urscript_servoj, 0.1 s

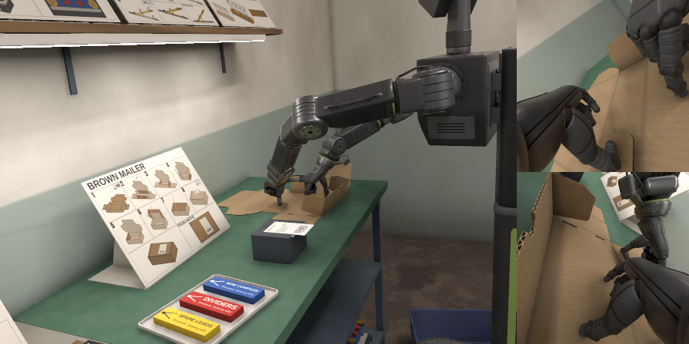R joints 66 31 -94 87 68 -36 3, 524 -31 13, 0 0 -100, 53 85 0, 48, tips 13 -2 104, 13 81 104, 5 37 63, -8 34 56, -18 33 50. L joints 84 19 -130 65 43 2 56, 637 51 18, 20 -14 -97, -64 73 -24, 31, tips 13 -9 91, 13 -70 92, 5 -37 63, -8 -34 56, -17 -33 50. Torso joints 740. Base. Camera -210 1387 517, 55 -80 -24, -83 -54 -9
servoj([1.1537, 0.5391, -1.6478, 1.5172, 1.1833, -0.6280, 0.0475]) # right
rq_move(103) # right
set_thumb([0.013, -0.002, 0.104]) # right
set_index([0.013, 0.081, 0.104]) # right
set_middle([0.005, 0.037, 0.063]) # right
set_ring([-0.008, 0.034, 0.056]) # right
set_little([-0.018, 0.033, 0.050]) # right
servoj([1.4636, 0.3286, -2.2700, 1.1324, 0.7542, 0.0354, 0.9714]) # left
rq_move(156) # left
set_thumb([0.013, -0.009, 0.091]) # left
set_index([0.013, -0.070, 0.092]) # left
set_middle([0.005, -0.037, 0.063]) # left
set_ring([-0.008, -0.034, 0.056]) # left
set_little([-0.017, -0.033, 0.050]) # left
set_torso([0.740])
set_base([0.000, 0.000, 0.0000])

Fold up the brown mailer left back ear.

servoj([1.1304, 0.5278, -1.6568, 1.4836, 1.1932, -0.5994, 0.0162]) # right
rq_move(151) # right
set_thumb([0.013, 0.009, 0.104]) # right
set_index([0.015, 0.071, 0.106]) # right
set_middle([0.005, 0.037, 0.062]) # right
set_ring([-0.009, 0.034, 0.056]) # right
servoj([1.5725, 0.4059, -2.3360, 1.2357, 0.7664, 0.0650, 0.9940]) # left
rq_move(153) # left
set_thumb([0.013, -0.007, 0.091]) # left
set_middle([0.005, -0.036, 0.062]) # left
set_little([-0.017, -0.033, 0.051]) # left
set_torso([0.739])
set_base([0.000, 0.000, 0.0006])
